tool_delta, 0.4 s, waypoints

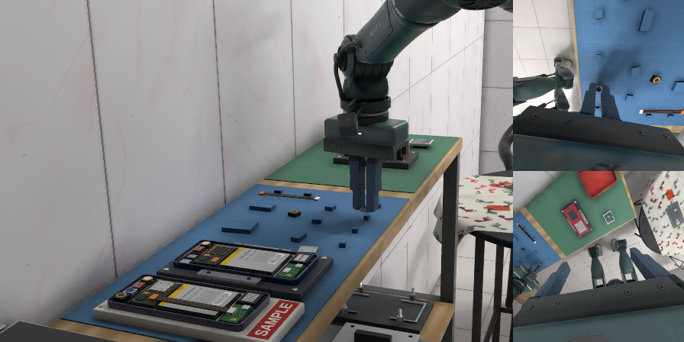R 301 100 1353, 0 100 0, 67 0 75, 110. L 142 354 1031, 0 100 0, -80 0 60, 11. Camera 382, -1 28 96, 100 4 0

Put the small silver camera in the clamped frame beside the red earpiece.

R500500500 L629553482500501488498
